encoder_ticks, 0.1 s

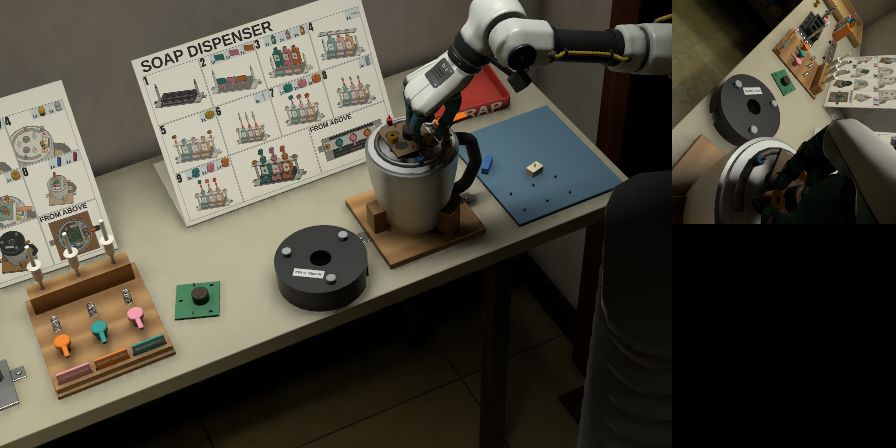R joints -5 49 125 49 -69 -14, 418 -335 1006, 12 -16 -98, 80 60 0, 8, tips 16 31 124, 16 63 125, 7 43 68, -10 40 60, -22 40 54. Torso joints 452. Base. Camera 206 1011 2150, 19 -69 -70, -98 -20 -7
1988,2607,3471,2600,1262,1892,8,16,31,124,16,63,125,7,43,68,-10,40,60,-22,40,54,452,0,0,2048

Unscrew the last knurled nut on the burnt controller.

2032,2405,3487,2308,1104,2040,3,14,34,124,16,60,125,7,44,74,-10,40,66,-21,39,60,452,0,0,2048
